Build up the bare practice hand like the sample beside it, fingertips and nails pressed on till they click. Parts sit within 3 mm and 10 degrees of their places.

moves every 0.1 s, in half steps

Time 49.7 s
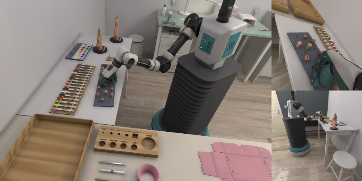C542 R470681463500600500415500448018t517524607i517570608m506544575r490540566l479539560e559660503

R503500500
R503502500
R501504498499500502500
R503508500
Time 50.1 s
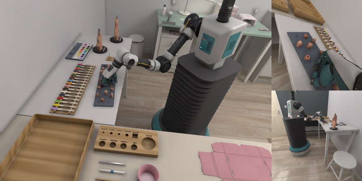C542 R470682463500600500415500448018t517524607i517570608m506544575r490540566l479539560e559661503

R503510500
R503508500
R503496500
Ri499501500
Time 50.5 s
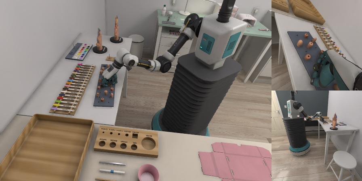C542 R470683463500600500415499448018t517524607i517570608m506544575r490540566l479539560e560661504

hold
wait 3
Rt500503500i500498501
Rt500505500i500495501
R503498500
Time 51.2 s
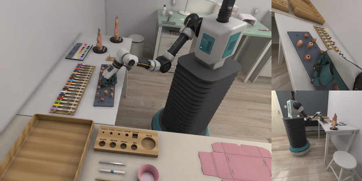C542 R470683463500600499415499448014t517527607i517568608m506544575r490540566l479539560e560661504

R503500500i501495500
Rt500502500i501494500
hold
Rt500502500i500495500
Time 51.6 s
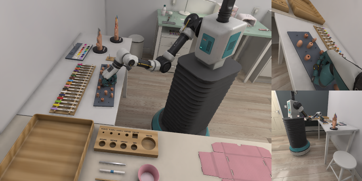C542 R470683463499600499415499448010t517529607i518563608m506544575r490540566l479539560e560661504

Rt500500499i500499499m500500499
Rt501502498i501497498m500500497r500500497l500500498
Rl501500497
Rt501504499i501496499m500500497r500500497
Rt500503499m500500497r500500497l501501497
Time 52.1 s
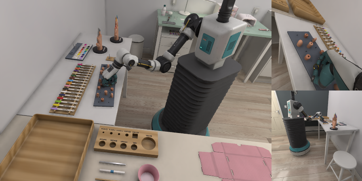C542 R470683463500600499415499448008t518530606i518563607m506544571r490540563l479539557e560661504

Rm500500497r500500497
Rm500500497r500500497l500500498
Ri500495498m500500497r500500497l500500498
R503496500
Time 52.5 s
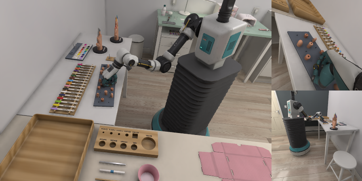C542 R470683463500600499415499448008t518530606i518563608m506544568r490540560l479540554e560661504

R503484500m500500497r500501498l500501498
R501468498
R501440498t500501499m500501498r499502499l500501499
R501414498t499500499i500498499m500501500
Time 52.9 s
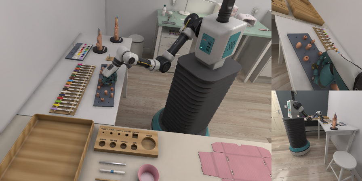C542 R470677463500600500415500448008t518531606i518562608m506544565r490541558l478541552e558660503

R499398507m500500502r500501501l500500501
R497394520r500500502l501499502
R491398541t500501500i501497499m500499502
R487404559m500500502r500499502
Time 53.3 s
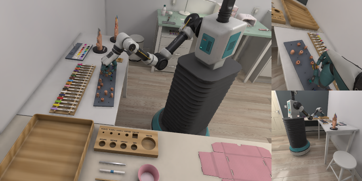C542 R469657467499600500415499448008t517530606i518562608m506544567r490542559l479540554e551653502

R482414575
R479420582
R479428585
R478432587
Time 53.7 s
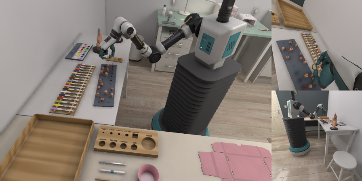C542 R465643481499600500415499448008t518530607i518561608m506544568r490541560l479540554e539647515

R478438590500502500500
R476440593500504500500
R476444596500506500500
R478446597500508500500
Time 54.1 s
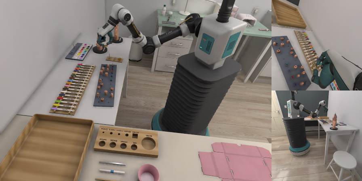C542 R459630502500600500414499450008t518530607i518561608m506544568r490541560l479540554e532639531

R477450598500508500500
R475450600500510500500
R475454600500510500500
R476458603502510501500
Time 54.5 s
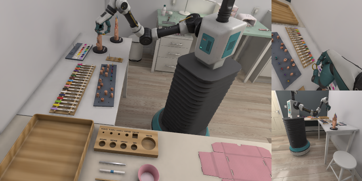C542 R453620523500600499410500455008t518530607i518561608m506544568r490541560l479540554e528629547

R475462604502510501500
R475464604502510501500
R475470604500510500500
R476474603499510502500
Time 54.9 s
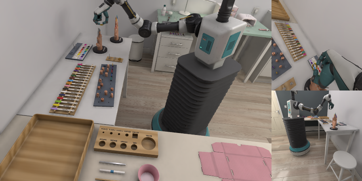C542 R448614545500600500408500462008t518530607i518561608m506544568r490541560l479540554e527620557

R473480606500512503500t500502499i500497499
R473486606502510501500t500503499i500496499m500500499r500501499
R475500607502510501500t500504498i500495498m500500498
R476514603502510501500r500501498l500501499
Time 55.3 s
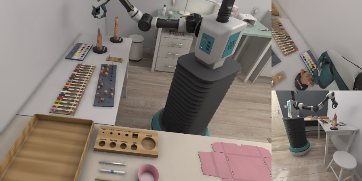C542 R442612567500600499405500468007t518531607i518561608m506544567r490542560l479540554e527610562

R480538591502508501500m500500498
R483558573502506501500l500501499
R492576547502506501500r500500499l500500499
R497586520
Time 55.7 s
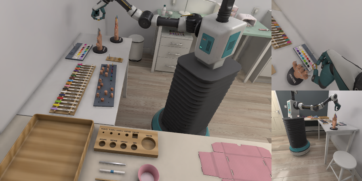C542 R438621582500600500404500473007t518531607i518562608m506544565r490542558l478541553e528608566

R504580505
R506568499t500502499i501496498
R506550499m500500501r500500501l501500501
R504540498m500500502r500500502l501499502
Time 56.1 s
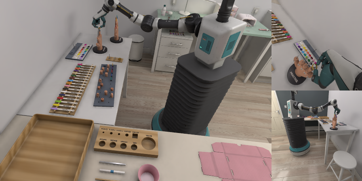C542 R437639583500600500404500474007t518531607i518562608m506544565r490542558l478541553e533617571

R504522498
R504510498
hold
R506498499
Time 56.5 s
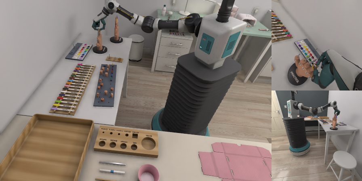C542 R437642583499600500403499474007t518531607i518562608m506544567r490542560l479540554e534619572

hold
hold
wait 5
R507496498
hold
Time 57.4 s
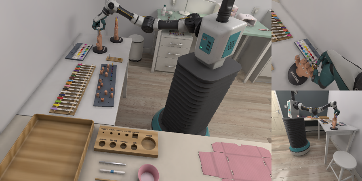C542 R437643583499600500404499474007t518531607i518562608m506544567r490542560l479540554e534619573

R508496499
hold
hold
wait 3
R504496498504500501500
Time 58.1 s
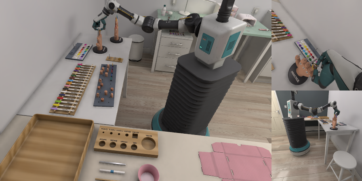C542 R438643583499600500403499474007t518531607i518562608m506544567r490542560l479540554e535619573

R503496500515500504500
R501498498521500506500
R502498501524500508500
R502500501519500505500
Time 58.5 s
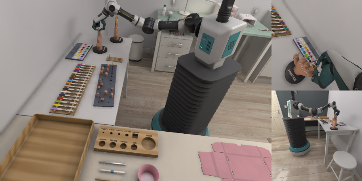C542 R437643584496599512404499474007t518531607i518562608m506544567r490542560l479540554e536622574

R503504502510500503500
R503508500
R504508501
R506508499
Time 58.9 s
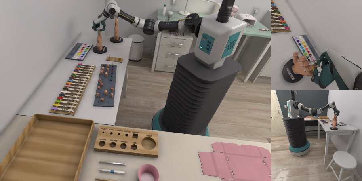C542 R437645584495598517404499474007t518531607i518562608m506544567r490542560l479540554e537624574

hold
R504500498
hold
hold
R503502500
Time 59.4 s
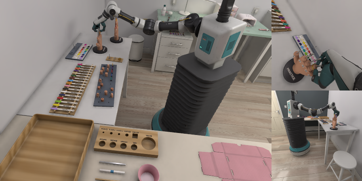C542 R437646584495598517404499474007t518531607i518562608m506544567r490542560l479540554e537624574

R504510498
R506516499
R506514499t499501499m500500501
R504508501t500501500i500499500
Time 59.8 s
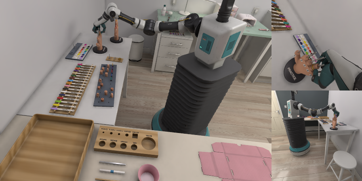C542 R437649584495598517404499474007t518531607i518562608m506544567r490542560l479540554e538625575

R503502500t500499500i500501500m500500499
R504500498t500496501i499504500m500500499
Rt500494500i500506500
Ri499507500m500499503r500500502l500500502
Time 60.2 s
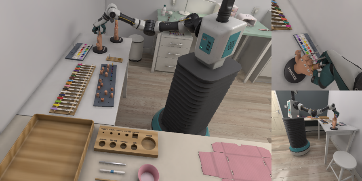C542 R437650584495598517404499474011t517528607i518564608m506544567r490542560l479540554e538626575

Rm500498505r500498503l500499504
R504492498m500498506r500498503l500499504
R504480498t500500499i500500499m500501506r500499503
R503466500m500502503l500500502
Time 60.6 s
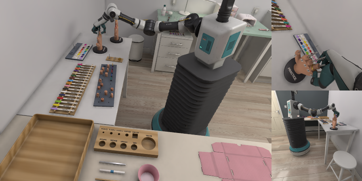C542 R437649584495598517404499474016t518525607i517569608m506542573r490540564l479539558e538625575

R504458501r500500502
R506462499
R504474498
hold
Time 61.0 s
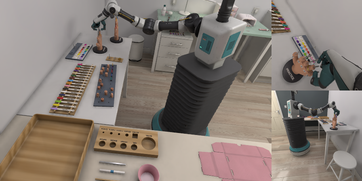C542 R437643584495598517404499474017t518525606i517569607m506544574r490540565l478539560e536623573

hold
hold
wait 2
Rt500498504i499504506
Rt500489514i497515515
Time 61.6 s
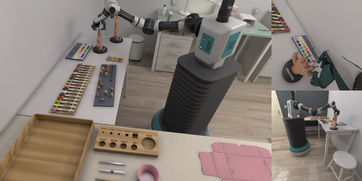C542 R437643584495598517404499474020t518523609i516572612m506544574r490540565l479539560e536623573

Rt501475517i498528516
Rt501468512i500530508
Rt498476504
Rt497488499i501508499
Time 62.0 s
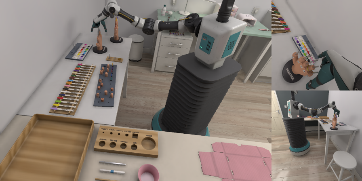C542 R437643584495598517404499474069t517490624i515605624m506544574r490540565l479539560e536623573

Rt497496499
hold
R506494499t499509501i499494502
R506478499t500515501i500488502
R504458501t500514500i500488501
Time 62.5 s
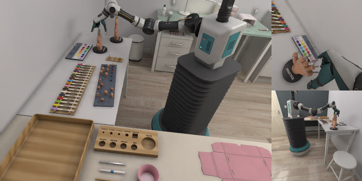C542 R437642584495598517404499474060t515497625i515599626m506544574r490540565l479539560e536622573

R504442498t500511500i500489500
R505442494t500513500i500490500
R509456479500498500500t500514500i500488500
R512474459498496499500t500512500i500489500
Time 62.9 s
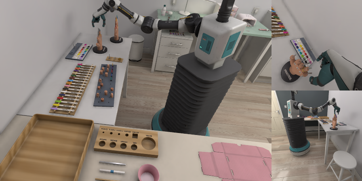C542 R437631583494598517404499473036t515513624i515584626m506544574r490540565l479539560e533619570

R518496431497494498500t500510500i500489500
R522510410496492499500t500508500i500488500
R526522398494488498500t500500499i500497500
R527526397494486498500t501505499i501492499m500500497r500501498l500500498
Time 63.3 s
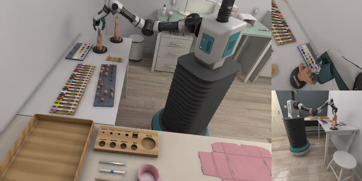C542 R440633566495599514405499468020t515523624i515572626m506544574r490540565l479539560e535625569

R526530398492486497500t500499500i500497499m500499500r500500501l501500500
R525534400492486497500t500504500i500493499m500500499r499500500l500500499
R523538399492484497500t499501500i499499500m500500502r500500502l500500501
R523540399492484497500t500502500i500498500m500500501r499500500
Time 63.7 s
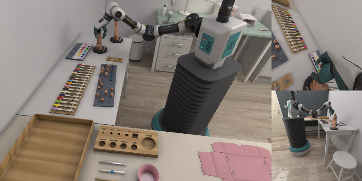C542 R445641545496600509409500458015t515525624i515566625m506544573r490540565l478539559e536633564

R523540402492484497500i500501501r500500501
R525540403494484495500t500503500i500497500m500500499r500500499l501500500
R523544402494484495500t500499500i500501500m499500500r501500500
R522546403495486496500t500500501
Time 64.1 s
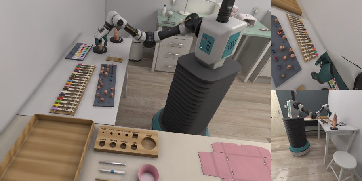C542 R449650525498600504415500448013t515527624i515566625m506543574r490540566l479539559e537642554

R521550408494488498500m500500501r500500501
R522550413496490499500
R519548426497492498500
R514544443498494499500
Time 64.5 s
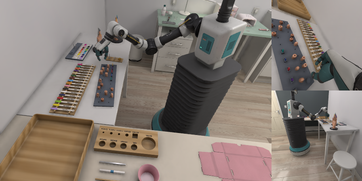C542 R453661507500600501419500442015t515526625i516568625m506543575r490540566l479539559e540649541

R508538463
R508530481
R503516492
R504506498
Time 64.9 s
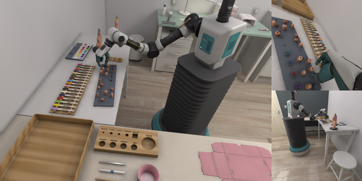C542 R454668502500600500419500441015t515526625i516568625m506543575r490540566l479539559e542653537

hold
R503496500
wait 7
R500496500
hold
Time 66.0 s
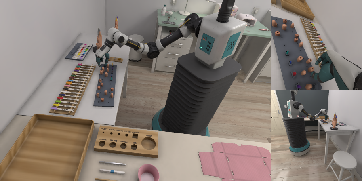C542 R454669502500600500419500441015t515526625i516568625m506543575r490540566l479539559e542653537

hold
hold
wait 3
R503508500
R506518499498500499500
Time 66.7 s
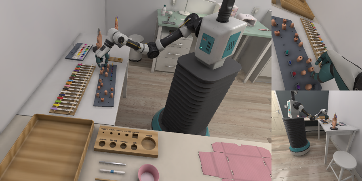C542 R454670502500600500419500441015t515526625i516568625m506543575r490540566l479539559e543653537

R506522499
R504518501t500507499i499496500
R503512500
R501506498i500496500
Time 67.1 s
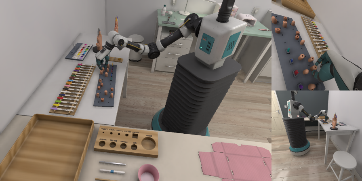C542 R454674502500600500419500441007t515532624i515565625m506543574r490540566l479539559e544654538

Rt500504500i501495500
hold
R504496498t500499500i500499500
Rt500503499i500496499m500500499r500500499
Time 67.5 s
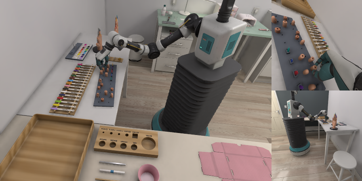C542 R454674502500600500419500441005t515533625i516562626m506543574r490540566l479539559e544654538

R503494500t501506498i501494498m500500497r500500497l500500497
R501480506t501508498i501493498
R498460516m500500497r500500497
R492442537m500500497r500500497l500500498
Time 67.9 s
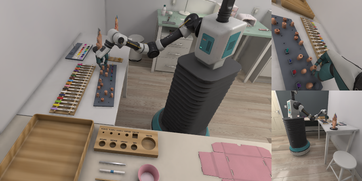C542 R454670504500600500419500441003t515534624i516561625m506544571r490540563l479539557e543653539

R485432559500504500500m500500497r500500497l501501498
R479430575m500500497r500500497l501501498
R476430583500506500500m500500497r500500497l500501498
R475434587500506500500
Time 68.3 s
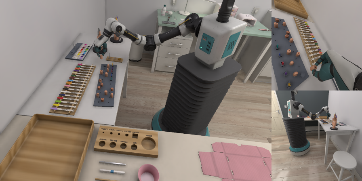C542 R449657519501600500417500444004t515534624i516561625m507544567r491540559l479540554e538645549

R474436589500506500500m500500497r499501498l500501498
R476440590500506500500
R476442590502506501500
R475444594502506501500m500501499r500502499
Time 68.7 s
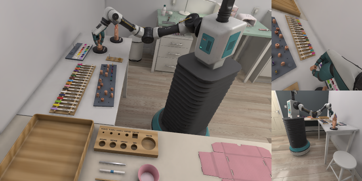C542 R443645538500600500415500447004t515534624i516561625m507544565r490541558l479541552e534634558

R475448594
R474456592500504500500t501507498i501493498
R476464586500504500500t501508498i501492498m500500499l500500499
R480478571502504501500t501509497i501491497r500501499
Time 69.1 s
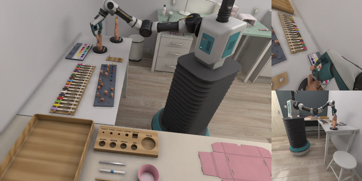C542 R437637556501600499414501449004t515534624i516561625m507545564r490542557l478541552e530622561

R486494557t501510497i502490497
R494510534
R499518514t501511497l500501500
R503516502500500500500i501490497m500501499
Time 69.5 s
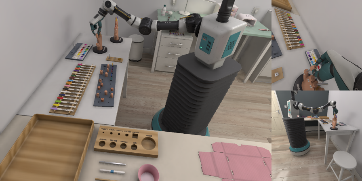C542 R435640563501600500414501450003t515535624i516561625m507545563r490543556l478542551e528618561

hold
R504498498
hold
hold
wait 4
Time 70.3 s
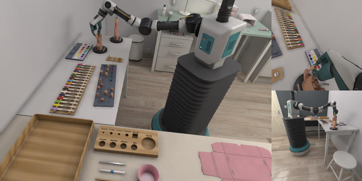C542 R435641563501600500413500450003t515535624i516561625m507546563r490543556l478542551e528618561

hold
hold
R507496498
hold
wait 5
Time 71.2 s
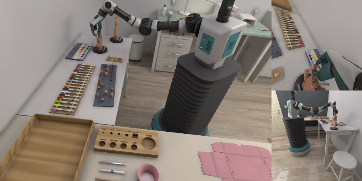C542 R435641563501600500414500450003t515535624i516561625m507546563r490543556l478542551e529619561

R506498502499500502500
R508500503498500503500
R506504505498500503500
R506504502
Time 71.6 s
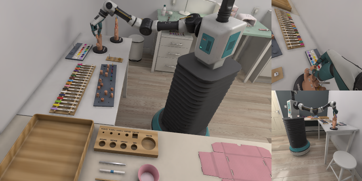C542 R436642563499600499414498450003t515535624i516561625m507546563r490543556l478542551e530620563

R506508499499500502500
R504508498
R504508498
R504506498
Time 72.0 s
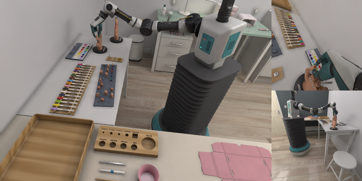C542 R436645563499600498414498450003t515535624i516561625m507546563r490543556l478542551e531621564

hold
hold
hold
R506512499
R506526499
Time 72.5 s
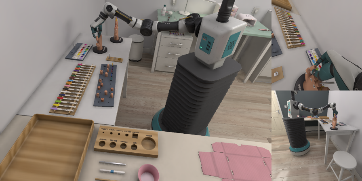C542 R436647563499600498414498450003t515535624i516561625m507546563r490543556l478542551e531622565

R506532499
R503526500t500507498i501492498
R504518498t500502499i500497499
R504508498t500499500i500501500
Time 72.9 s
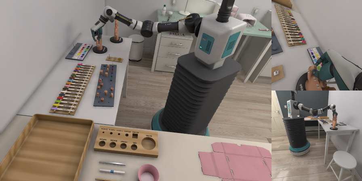C542 R436653563499600498414498450005t515534624i515562625m507546563r490543556l478542551e532624565

Rt500497500i500503500
Rt500495500i500505500
Rt500496500
Rt500496500i500502500m500498503r500498503l501498502
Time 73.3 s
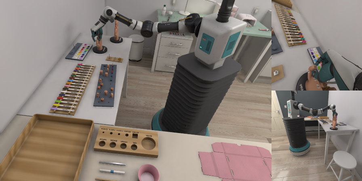C542 R436653563499600498414498450011t515530624i515566625m507545563r490543556l478542551e533624565

R506494499t500497500m500498507r500499503l500499503
R506480499m500499508r500497504l501498505
R506462499r500499505l500499504
R505452496500502500500m499501504r500499505
